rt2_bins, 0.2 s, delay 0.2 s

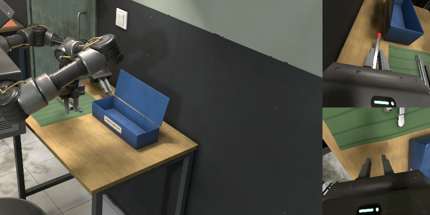R 366 -66 72, 0 0 -100, 100 7 0, 31. L 624 69 50, 6 -84 -54, -100 -7 0, 14. Base. Camera -240 -1473 934, 55 69 -48, 81 -57 10

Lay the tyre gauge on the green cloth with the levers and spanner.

0 128 128 128 128 128 128 183 93 135 130 128 128 128 255 128 128 128
